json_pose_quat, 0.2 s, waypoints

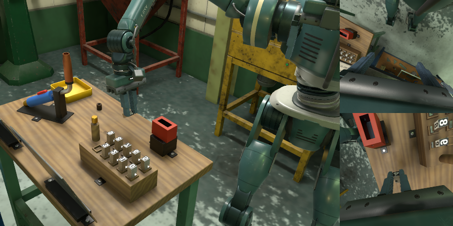R 321 -489 95, 5 18 -98, 96 -28 0, 17. L 286 -34 368, 0 0 -100, 0 100 0, 110. Base. Camera 1014 -17 630, -75 -37 -54, -48 88 6
{"right": {"position": [0.321, -0.489, 0.095], "rotation": [0.056, -0.797, -0.597, -0.075], "gripper": 0.017}, "left": {"position": [0.286, -0.034, 0.368], "rotation": [0.000, 0.000, -1.000, 0.001], "gripper": 0.110}, "base": [0.000, 0.000, 0.000]}

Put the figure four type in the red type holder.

{"right": {"position": [0.317, -0.479, 0.108], "rotation": [0.108, -0.788, -0.590, -0.137], "gripper": 0.000}}
